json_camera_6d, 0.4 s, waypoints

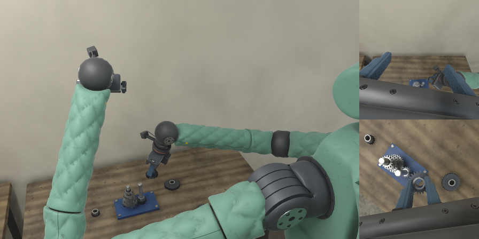R -109 203 1371, -30 74 60, 37 -49 79, 24. L -236 -94 1077, -12 9 99, 99 -1 12, 110. Camera 1852, -2 -86 -52
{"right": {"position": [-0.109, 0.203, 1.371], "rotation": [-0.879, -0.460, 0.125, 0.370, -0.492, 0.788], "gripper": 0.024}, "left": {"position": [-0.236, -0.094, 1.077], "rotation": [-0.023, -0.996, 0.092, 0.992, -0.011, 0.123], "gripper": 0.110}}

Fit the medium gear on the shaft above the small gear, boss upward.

{"right": {"position": [-0.155, 0.220, 1.342], "rotation": [-0.880, -0.461, 0.117, 0.362, -0.488, 0.794], "gripper": 0.013}, "left": {"position": [-0.236, -0.094, 1.077], "rotation": [-0.021, -0.996, 0.090, 0.992, -0.010, 0.124], "gripper": 0.110}}
